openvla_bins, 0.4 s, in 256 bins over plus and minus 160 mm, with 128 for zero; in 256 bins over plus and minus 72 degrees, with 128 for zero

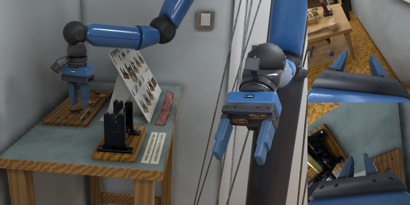R -244 -2 1190, -1 94 33, -93 -13 35, 32. L 149 88 637, -37 78 -51, -82 -2 58, 66. Base. Camera 514, 1 -95 -32

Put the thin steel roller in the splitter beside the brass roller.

128 128 128 128 128 128 86 128 128 128 128 128 128 179 107 67 128
